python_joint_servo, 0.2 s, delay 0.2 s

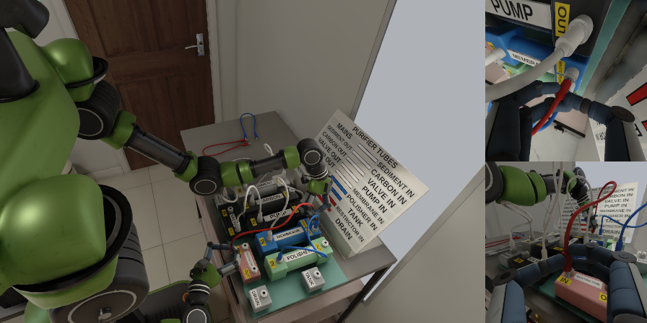R joints -3 -44 121 96 -64 -21, 344 -55 972, 89 44 8, 44 -90 9, 4, tips 0 -9 125, 12 11 131, -12 12 132. L joints -16 37 71 17 -82 -150, 642 -55 959, -34 -47 -82, 93 -5 -35, 0, tips 0 5 125, 12 -16 132, -12 2 125. Torso joints 627. Base. Camera 199 -462 1757, 28 66 -70, 92 -39 1
right.servo_j([-0.046, -0.763, 2.115, 1.681, -1.121, -0.364])
right.gripper.move(0.004)
right.move_thumb(0.000, -0.009, 0.125)
right.move_index(0.012, 0.011, 0.131)
right.move_middle(-0.012, 0.012, 0.132)
left.servo_j([-0.285, 0.651, 1.242, 0.290, -1.423, -2.623])
left.gripper.move(0.000)
left.move_thumb(0.000, 0.005, 0.125)
left.move_index(0.012, -0.016, 0.132)
left.move_middle(-0.012, 0.002, 0.125)
torso.move(0.627)
base.move(0.000, 0.000, 0.000)

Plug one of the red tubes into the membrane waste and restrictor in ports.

right.servo_j([-0.046, -0.764, 2.116, 1.682, -1.121, -0.365])
right.gripper.move(0.000)
right.move_thumb(0.000, 0.003, 0.118)
right.move_index(0.012, -0.003, 0.122)
right.move_middle(-0.012, -0.004, 0.122)
left.servo_j([-0.301, 0.632, 1.296, 0.233, -1.422, -2.616])
left.gripper.move(0.025)
left.move_thumb(0.000, 0.023, 0.130)
left.move_index(0.012, -0.020, 0.130)
left.move_middle(-0.012, -0.021, 0.131)
